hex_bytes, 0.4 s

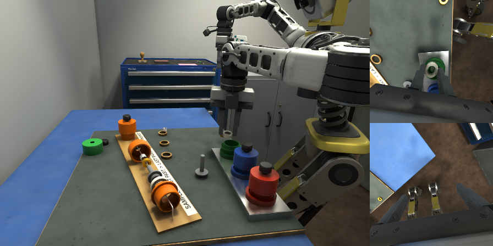R 169 125 1098, 0 100 0, 31 0 95, 110. L 129 254 619, -1 100 0, 99 1 -16, 28. Base. Camera 1170, 1 35 94, 100 -3 0

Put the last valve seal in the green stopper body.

8008008008008008000007578918427FB7FE843C37800800800
